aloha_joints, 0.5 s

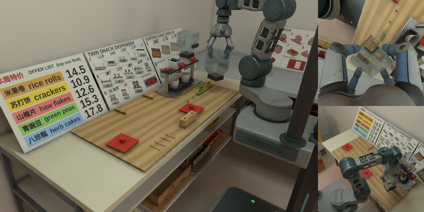R joints 34 -16 -20 117 2 83 -1, 418 -168 234, 0 -1 -100, 95 -32 0, 85, tips 0 -51 157, 53 0 157, 0 53 157, -51 0 157. Torso joints 582. Base. Camera -143 1101 607, 53 -71 -45, -80 -61 2
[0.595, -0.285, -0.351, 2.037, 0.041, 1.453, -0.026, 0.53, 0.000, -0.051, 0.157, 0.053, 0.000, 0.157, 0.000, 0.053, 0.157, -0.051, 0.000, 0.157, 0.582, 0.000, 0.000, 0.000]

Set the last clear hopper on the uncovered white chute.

[0.283, -0.099, -0.138, 1.549, 0.015, 1.734, 0.793, 0.44, 0.000, -0.042, 0.156, 0.039, 0.000, 0.156, 0.000, 0.039, 0.155, -0.039, 0.000, 0.155, 0.582, 0.000, 0.000, 0.000]
